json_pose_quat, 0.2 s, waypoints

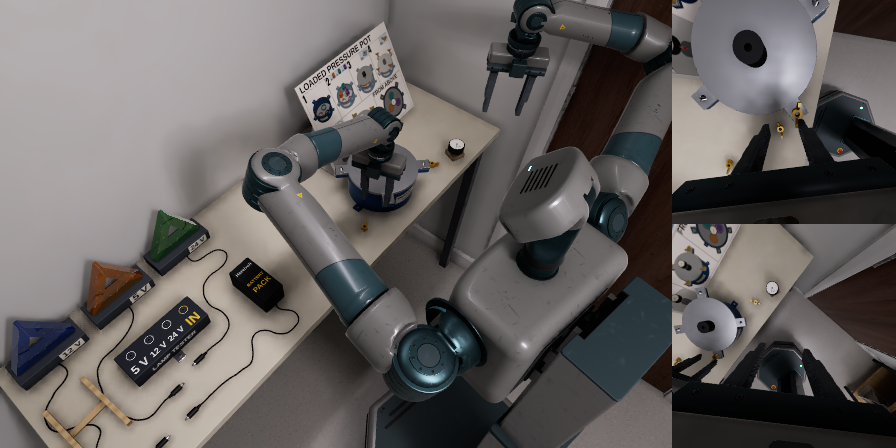R 426 -404 328, 0 0 -100, -76 -65 0, 68. L 536 -98 109, 0 -1 -100, -89 -45 0, 51. Base. Camera -99 546 1189, 47 -37 -80, -63 -78 -1
{"right": {"position": [0.426, -0.404, 0.328], "rotation": [0.001, -0.908, 0.419, -0.001], "gripper": 0.068}, "left": {"position": [0.536, -0.098, 0.109], "rotation": [0.002, 0.852, -0.523, 0.002], "gripper": 0.051}, "base": [0.000, 0.000, 0.000]}

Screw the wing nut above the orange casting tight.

{"right": {"position": [0.426, -0.405, 0.327], "rotation": [0.000, -0.908, 0.419, -0.001]}, "left": {"position": [0.567, -0.109, 0.109], "rotation": [0.000, 0.853, -0.522, 0.001], "gripper": 0.050}}
